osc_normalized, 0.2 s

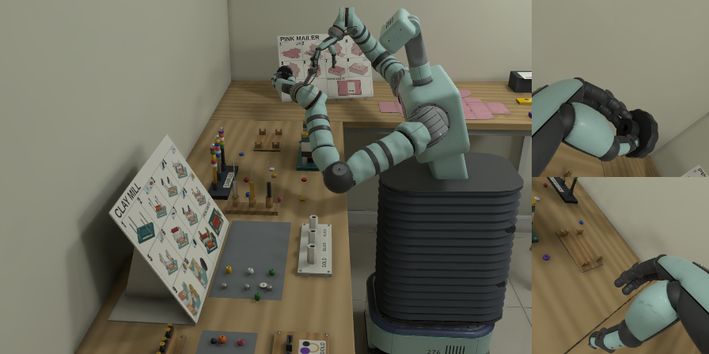R 416 -331 232, -5 15 -99, 93 36 1, 58, tips 13 4 105, 20 75 106, 5 75 105. L 549 -29 276, 0 -99 11, -100 0 2, 15, tips 12 -27 104, 20 -55 105, 6 -55 105. Base. Camera 418 1828 783, 10 -90 -43, -99 -10 -2

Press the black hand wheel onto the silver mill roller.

[0.084, 0.152, 0.023, 0.200, 0.067, -0.070, -0.78, 0.000, -0.009, 0.000, 0.000, 0.010, 0.000, 0.000, 0.009, 0.000, 0.000, 0.000, 0.000, 0.000, 0.000, 0.000, 0.99, 0.000, 0.000, 0.000, 0.000, 0.000, 0.000, 0.000, 0.000, 0.000, 0.000, 0.000, 0.000]
